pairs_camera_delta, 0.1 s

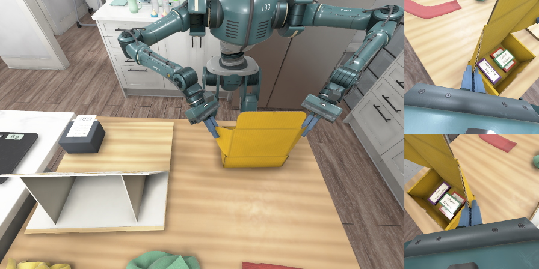R 50 -3 657, 49 83 27, -65 55 -52, 2. L 350 -7 663, -50 83 24, -67 -55 50, 2. Base. Camera 660, 2 -64 -77

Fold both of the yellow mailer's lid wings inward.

R: position x=+7 y=-5 z=+6 rotation rx=-0.7 ry=+5.7 rz=+6.3 grip=+1 | L: position x=-8 y=-5 z=+7 rotation rx=-0.8 ry=-6.2 rz=-6.5 grip=+1 | base forward=+0 left=+0 turn_left=+0.0
